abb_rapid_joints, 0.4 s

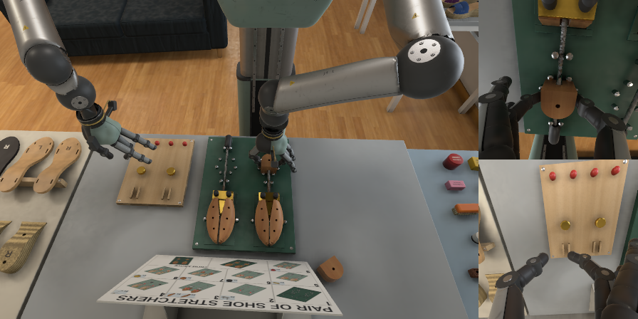R joints 97 82 -118 118 -70 -9 34, 372 -433 136, 0 0 -100, -1 100 0, 30, tips 0 -25 145, 23 103 129, 0 23 147, -23 98 133. L joints 81 5 -122 111 -62 -21 -76, 314 10 35, 0 0 -100, 0 -100 0, 44, tips 0 31 145, 23 -80 145, 0 -30 146, -23 -78 145. Torso joints 902. Base. Camera 814 -42 775, -57 -5 -82, -5 100 -2
T_ROB_R: MoveAbsJ [97.0,81.9,-118.4,117.8,-70.2,-9.1,33.8], vmax, fine, tool0;
T_ROB_R: g_MoveTo 29.8;
T_ROB_R: Set_thumb [0.0,-24.8,144.9];
T_ROB_R: Set_index [23.0,102.7,129.0];
T_ROB_R: Set_middle [0.0,22.7,146.6];
T_ROB_R: Set_ring [-23.0,98.3,132.9];
T_ROB_L: MoveAbsJ [80.6,5.3,-122.3,111.2,-61.8,-20.5,-76.3], vmax, fine, tool0;
T_ROB_L: g_MoveTo 43.6;
T_ROB_L: Set_thumb [0.0,31.4,144.5];
T_ROB_L: Set_index [23.0,-79.5,144.7];
T_ROB_L: Set_middle [0.0,-29.9,146.2];
T_ROB_L: Set_ring [-23.0,-78.3,145.0];
Set_torso [902.0];
Set_base [0.0,0.0,0.0];

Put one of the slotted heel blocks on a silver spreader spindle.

T_ROB_R: Set_thumb [0.0,-24.1,144.7];
T_ROB_R: Set_index [23.0,102.8,128.9];
T_ROB_R: Set_middle [0.0,22.8,146.5];
T_ROB_R: Set_ring [-23.0,102.4,128.9];
T_ROB_L: MoveAbsJ [80.6,5.3,-122.4,111.1,-61.7,-20.6,-76.3], vmax, fine, tool0;
T_ROB_L: g_MoveTo 57.8;
T_ROB_L: Set_thumb [0.0,40.2,144.6];
T_ROB_L: Set_index [23.0,-86.5,140.7];
T_ROB_L: Set_middle [0.0,-38.4,146.4];
T_ROB_L: Set_ring [-23.0,-85.8,141.0];
